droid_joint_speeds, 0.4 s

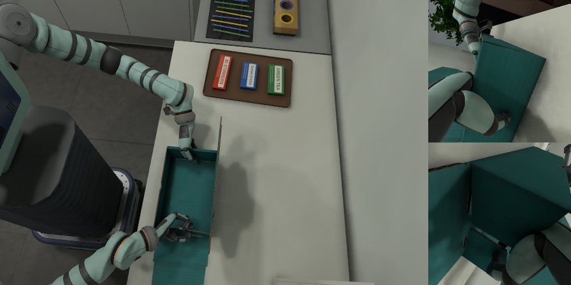R joints 28 42 -32 104 38 -32 -52, 577 -168 51, 91 -11 -41, 9 99 -6, 0, tips 15 31 90, 16 43 91, 5 38 53. L joints 39 27 -24 87 91 -69 -58, 554 70 30, 46 -23 -86, 9 97 -22, 4, tips 10 -32 102, 18 -49 104, 4 -50 104. Torso joints 231. Base. Camera 623 -301 941, -1 42 -91, 99 10 3

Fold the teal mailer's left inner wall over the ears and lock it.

[0.01, 0.00, 0.00, -0.01, 0.01, 0.00, 0.00, 1.00, 0.000, 0.000, 0.000, 0.000, 0.000, 0.000, 0.000, 0.000, 0.000, 0.00, -0.02, 0.00, -0.04, 0.00, 0.02, -0.05, 1.00, -0.003, 0.007, 0.003, -0.001, -0.006, 0.002, 0.000, -0.003, 0.001, -0.001, 0.000, 0.000, 0.000]
